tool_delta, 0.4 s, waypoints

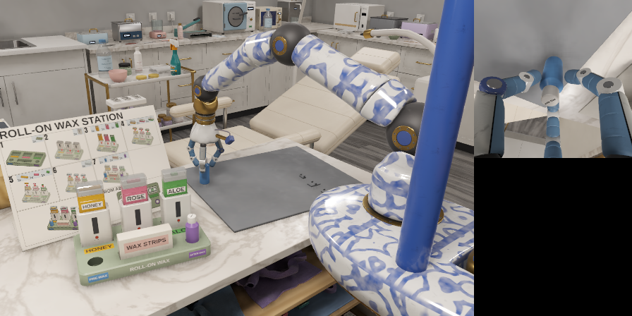R -97 550 1226, -5 99 11, -88 1 -47, 36, tips 0 -26 146, 22 13 146, -23 13 146. Base. Camera 622, 0 39 92, 100 -1 0

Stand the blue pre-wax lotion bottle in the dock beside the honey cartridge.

R501500507500500500478t500504500i495497500m506496500 B500500500
